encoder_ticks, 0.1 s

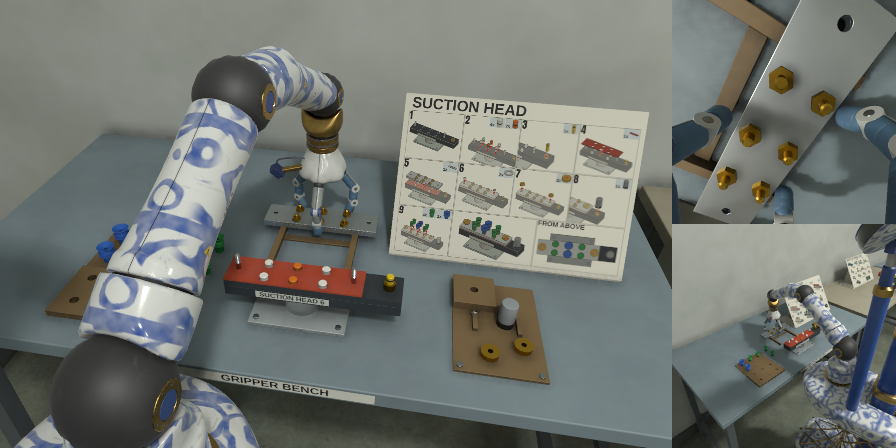R joints 16 54 -3 63 2 63 -9, 630 -182 879, 0 -1 -100, 98 -18 0, 92, tips 0 -54 146, 47 27 147, -47 27 147. Torso joints 515. Base. Camera -243 -196 1494, 81 -1 -59, 0 -100 1
2229,2660,2013,2767,2074,2766,1951,92,0,-54,146,47,27,147,-47,27,147,515,0,0,2048

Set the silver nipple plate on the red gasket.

2230,2666,2014,2770,2074,2756,1950,93,0,-54,146,47,28,147,-47,27,147,515,0,0,2048
